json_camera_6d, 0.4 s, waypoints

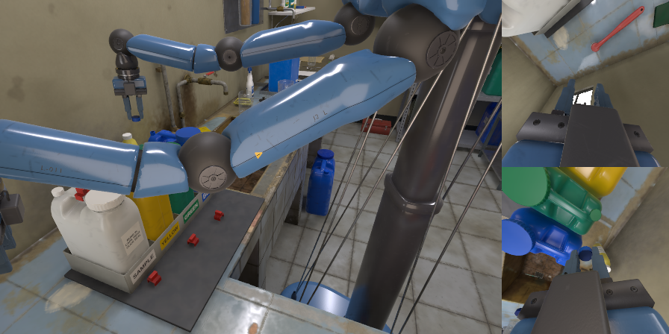R -389 -176 936, -4 86 50, -95 12 -29, 26. L -410 145 457, -20 80 56, 45 58 -68, 39. Base. Camera 1039, -1 -85 -53
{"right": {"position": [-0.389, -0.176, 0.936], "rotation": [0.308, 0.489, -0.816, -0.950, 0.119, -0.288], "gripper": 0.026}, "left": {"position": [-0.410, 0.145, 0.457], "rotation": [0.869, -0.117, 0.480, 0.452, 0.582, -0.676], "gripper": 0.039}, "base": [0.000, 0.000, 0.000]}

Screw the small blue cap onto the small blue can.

{"right": {"position": [-0.389, -0.176, 0.938], "rotation": [0.308, 0.486, -0.818, -0.950, 0.118, -0.287], "gripper": 0.000}, "left": {"position": [-0.411, 0.144, 0.458], "rotation": [0.869, -0.115, 0.480, 0.452, 0.579, -0.679], "gripper": 0.039}, "base": [0.000, 0.000, -0.002]}
